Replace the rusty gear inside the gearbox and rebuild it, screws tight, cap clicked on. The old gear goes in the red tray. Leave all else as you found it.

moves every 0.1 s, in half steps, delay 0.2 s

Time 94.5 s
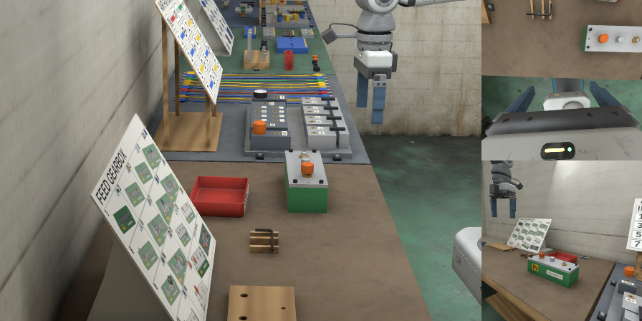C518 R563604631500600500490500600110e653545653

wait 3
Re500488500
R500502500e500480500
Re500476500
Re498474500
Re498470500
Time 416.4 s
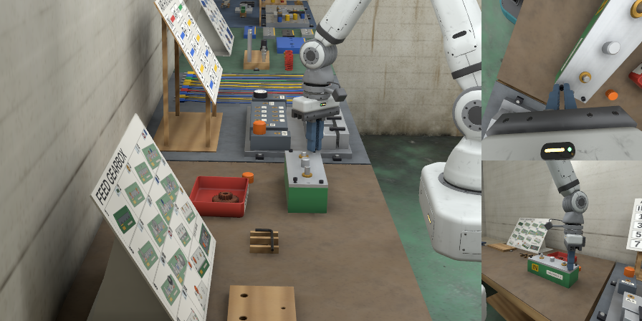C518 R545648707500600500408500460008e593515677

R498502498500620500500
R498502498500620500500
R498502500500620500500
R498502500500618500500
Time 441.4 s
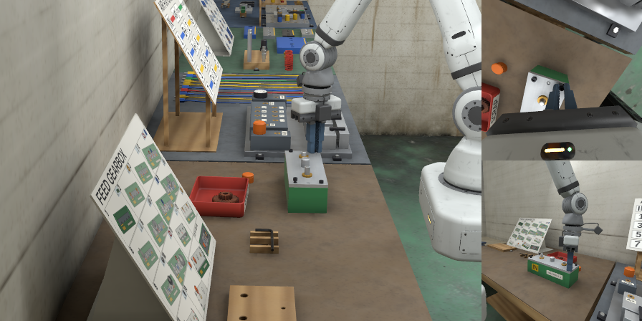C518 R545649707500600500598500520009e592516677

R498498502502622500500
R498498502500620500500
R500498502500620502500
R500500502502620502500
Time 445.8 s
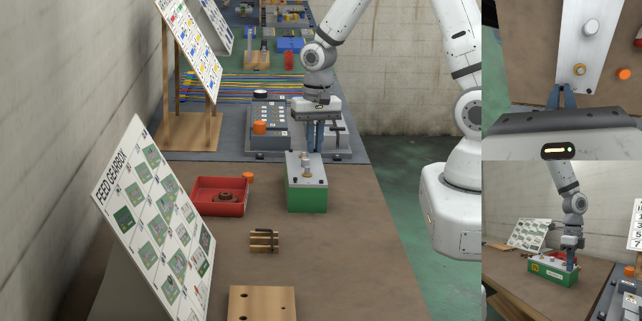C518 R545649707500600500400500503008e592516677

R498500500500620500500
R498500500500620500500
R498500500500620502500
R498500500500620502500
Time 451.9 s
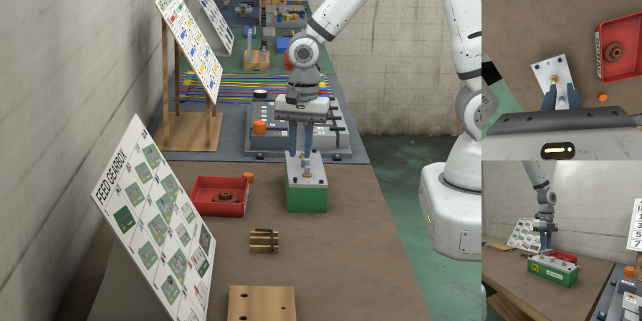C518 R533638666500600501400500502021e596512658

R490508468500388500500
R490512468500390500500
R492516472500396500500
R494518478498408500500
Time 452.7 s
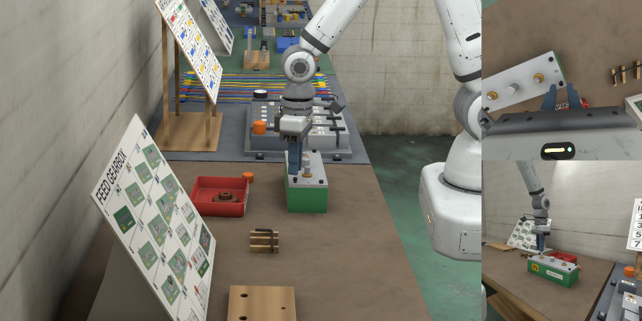C518 R530644655500600500475500403021e590514654

hold
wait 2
R500502500
R500506502
R502512502
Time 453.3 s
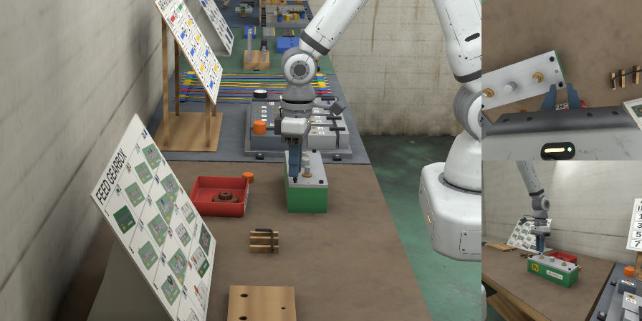C518 R530644655500600500477500403021e589514654

R502516502
R500514500
R500508500
hold
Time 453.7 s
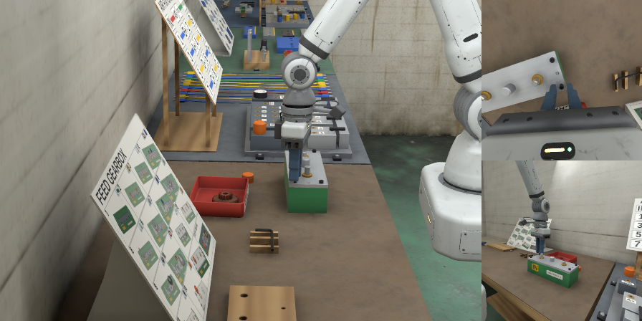C518 R530647655500600500477500403021e587515655

hold
R500500500500500500479
hold
hold
hold
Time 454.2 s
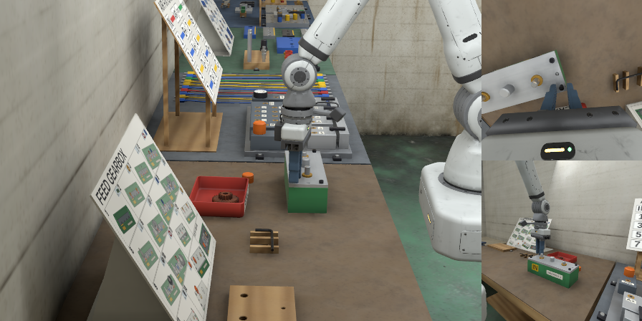C518 R530648655500600500477500403016e587515655

hold
hold
hold
hold
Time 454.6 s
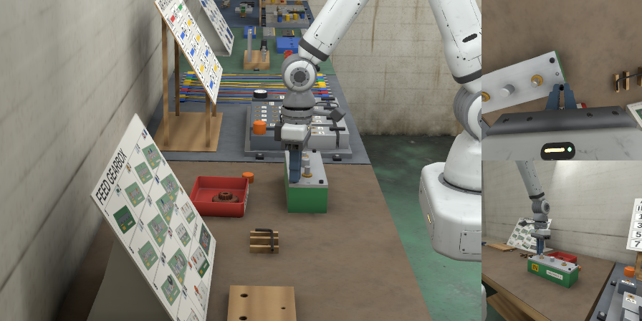C518 R530648655500600500477500403008e586515655

R500502500500550500500
R500502500500600500500
R500504498500618500500
R500504498500620500500
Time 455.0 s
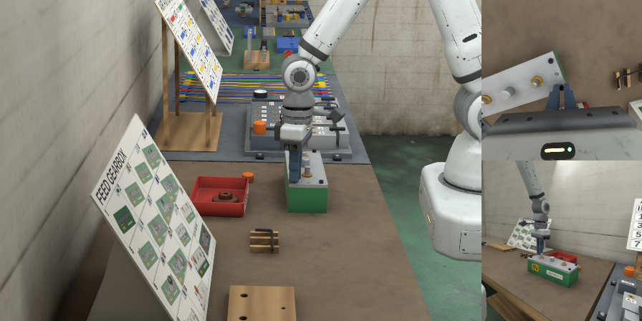C518 R530648655500600500453500412008e586515655

R500504498500620500500
R500504498500620500500
R498504498500620500500
R498504498498620500500
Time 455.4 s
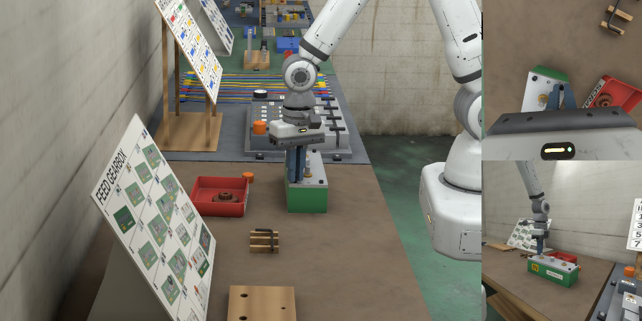C518 R530648656500600500402500482008e587515655

R498504498498620500500
R498504498500620500500
R496504498500620500500
R496504498500620500500
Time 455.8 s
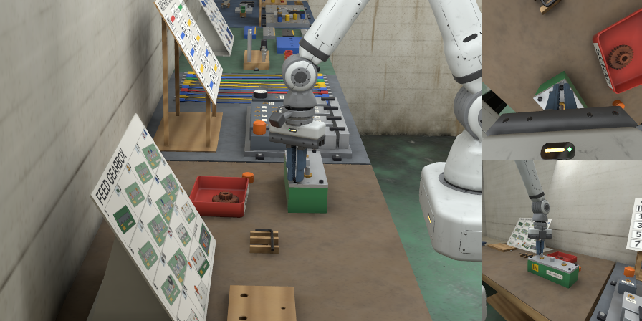C518 R530648656500600500424500565008e586515655

R496504498500620502500
R496504500500620502500
R496504500500620502500
R496504500500620502500
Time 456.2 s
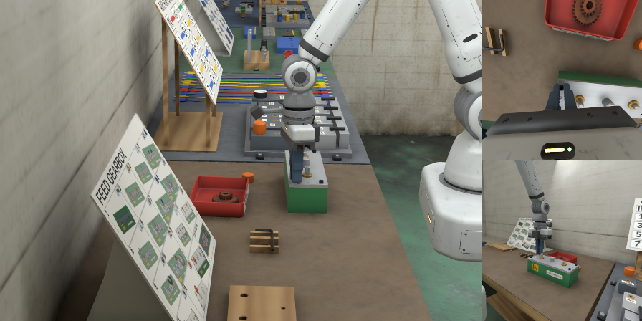C518 R530648655500600501504499600008e586515654

R496504500500620502500
R496504500500620502500
R496504502500620502500
R496504502500620502500
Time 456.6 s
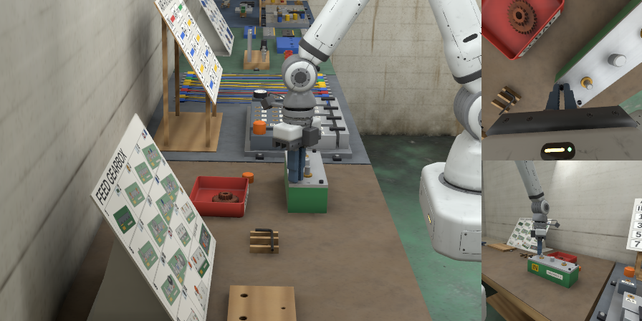C518 R530648655500600500581499559008e586515654

R498504502500620500500
R498504502500620500500
R498504502500620502500
R498504502500620502500
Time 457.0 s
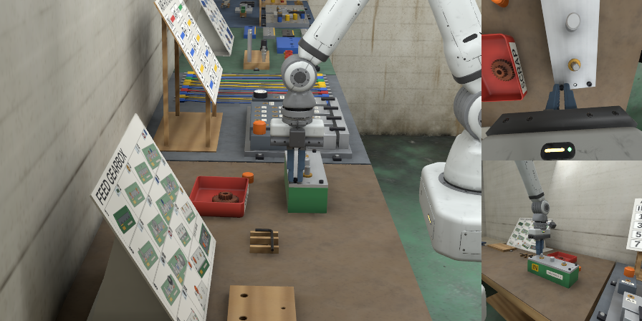C518 R530648655501600500596499474008e586515655

R500504502500620500500
R500504502500612500500
R500504500500570500500
hold
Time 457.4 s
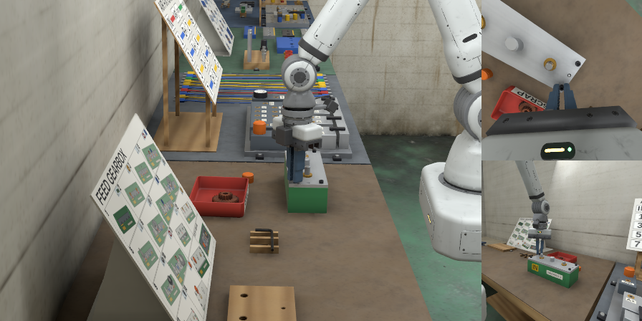C518 R530648655500600500540500408008e586515655

hold
hold
R500504500500452500510
R500502500500402500508
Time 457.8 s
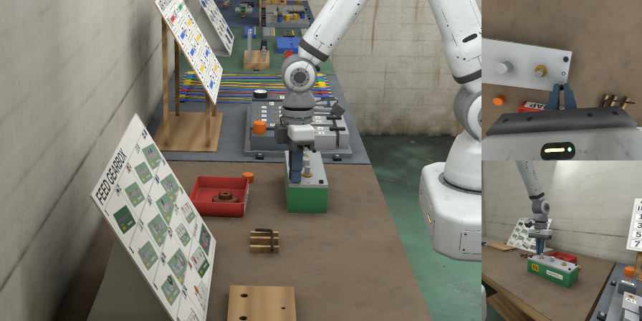C518 R530648655500600500521500402008e586515655

R500502500500382500500
R500502500500380500500
R500500500500380500500
R500500500500380500500
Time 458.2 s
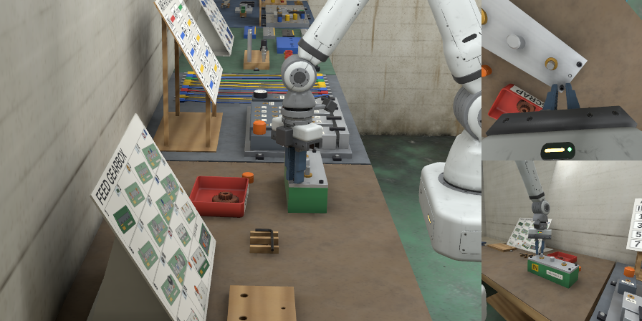C518 R530648655500600500578500438016e586516655

R500500500500382500500
R500500500500382500500
R500498500500382500500
R500498500500382500500
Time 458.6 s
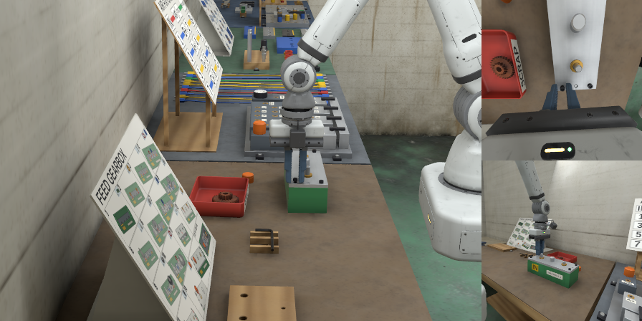C518 R530648655500600500597500523016e586516655

R500500500500380500500
R500500500500380500500
R500500502500382500500
R500500502500382500500
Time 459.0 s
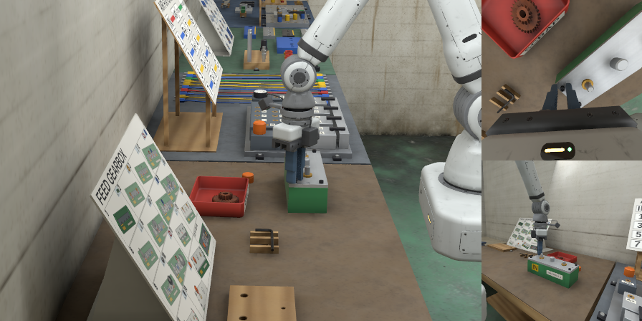C518 R530648655500600500543500591016e586516654

R502500500500382500500
R500500500500382500500
R500498500500380500500
R500498500500380500500
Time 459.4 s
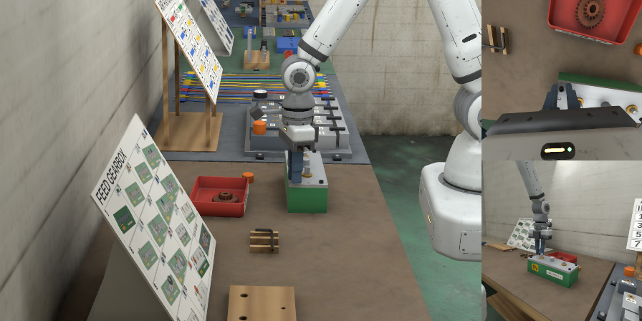C518 R530648655500600500456500590016e586516655

R500500500500382500500
R500500500500382500500
R500500500500382500500
R500500500500382500500
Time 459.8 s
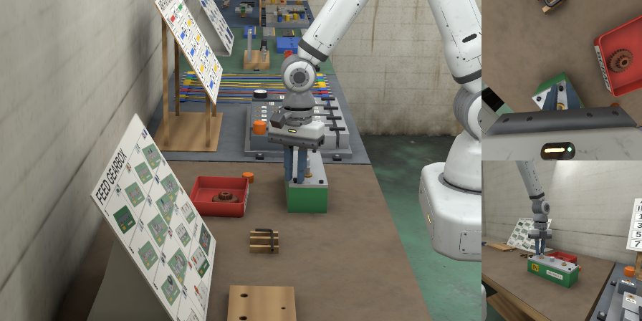C518 R530648655500600500402500522016e586516655

R500500500500382502500
R500498500500380502500
R502498500500380500500
R502500500500398500484
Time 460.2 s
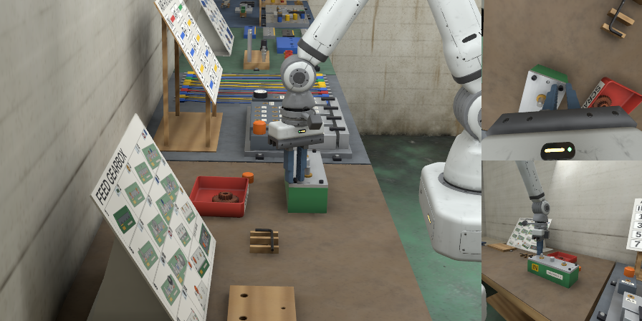C518 R530648655500600500422500437016e586515655

R500500500500482500500
R500500500500570500500
R500500500500610500500
R500500498500618500500
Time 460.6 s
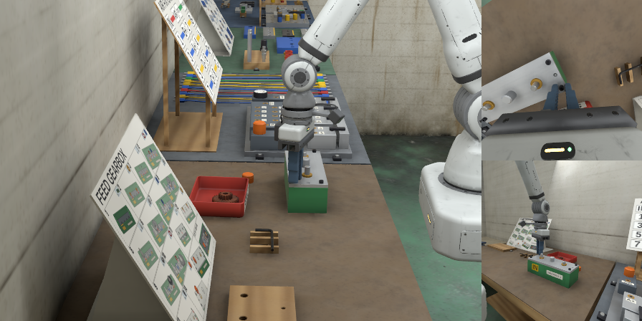C518 R530648655500600500451500413009e586515655

R500500498500620500500
R498500498500620500500
R498500498500620500500
R498500498500618500500
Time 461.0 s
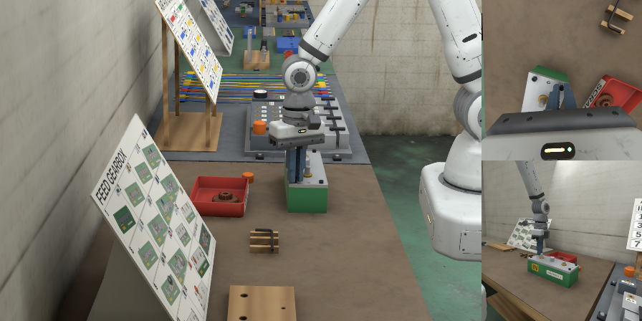C518 R530648656500600500402500483008e586515655

R498500498500618500500
R498500498500618502500
R496500498500618502500
R496500498498620502500
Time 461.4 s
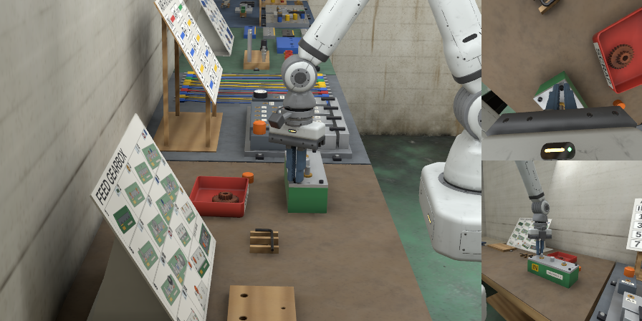C518 R530648656500600501425500566008e586515654

R496500498498620502500
R496500500500618502500
R496500500500618500500
R496500500500620500500
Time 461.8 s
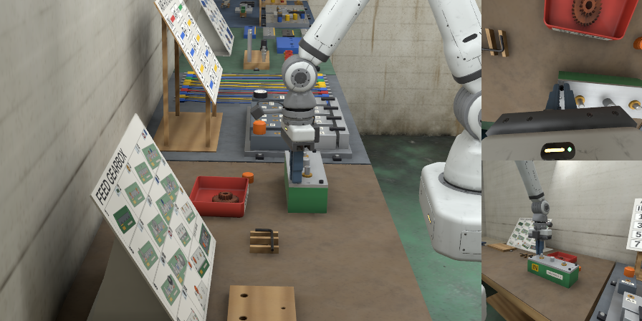C518 R530648655500600500505500600008e586515654

R496500500500620502500
R496500500500618502500
R496500502500618502500
R498500502500618502500
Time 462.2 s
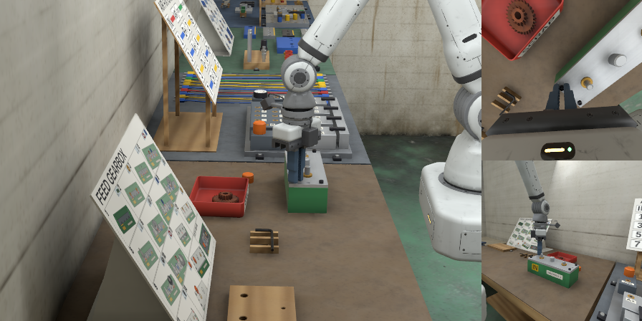C518 R530648655501600500581500558008e586516655

R498500502500618500500
R498500502500620500500
R498500502502620500500
R498500502502618500500
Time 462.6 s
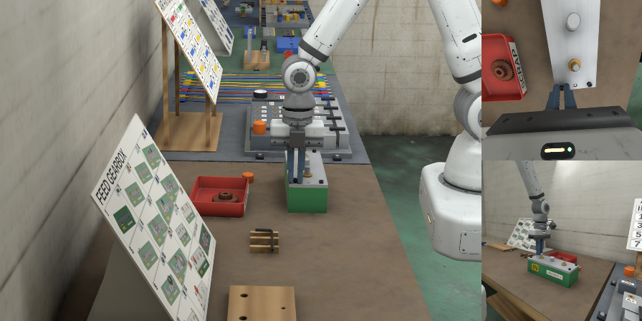C518 R530648655501600499596499473008e586516655

R498500502500618500500
R500500500500610502500
R500500500502570502500
hold
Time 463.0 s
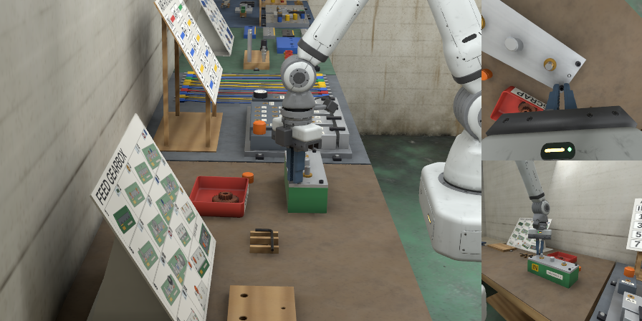C518 R530648655500600499540499408008e586516655

R500500500500504500500
hold
hold
R500500500500450500510
